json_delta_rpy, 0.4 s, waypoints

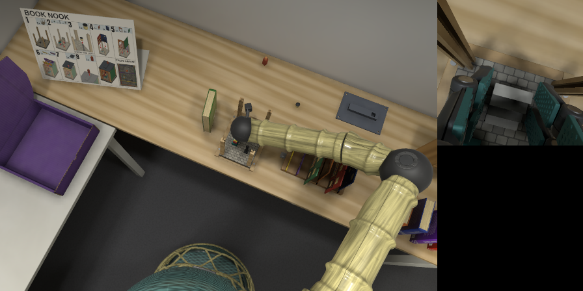R 735 -12 56, 41 -6 -91, -14 -99 0, 46. Base. Camera 251 -23 1332, 28 8 -96, 27 -96 0

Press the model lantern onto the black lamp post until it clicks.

{"arm": {"position": {"x": 6.5, "y": -0.5, "z": 9.7}, "rotation": {"roll": -0.1, "pitch": 0.0, "yaw": 0.0}}, "base": {"forward": -0.1, "left": 0.0, "turn_left": 0.0}}
